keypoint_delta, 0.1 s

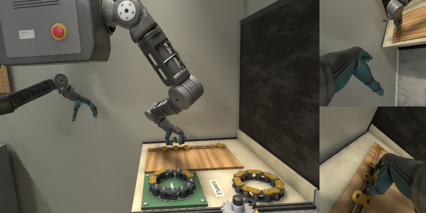R 66 423 1105, 2 100 0, 100 -2 1, 18, tips 17 24 106, 17 70 108, 6 43 74, -10 40 66. L -410 247 1131, 1 100 -1, -80 0 -61, 96, tips 15 12 123, 21 -106 124, 4 -106 125, -13 -107 122. Base. Camera 456, -1 18 98, 100 5 0

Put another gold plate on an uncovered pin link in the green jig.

R500514501504499500495500499t500502499i500498500m500501499r500500500 L500500500t500500500i500500500m500500500r500500500 B500500500
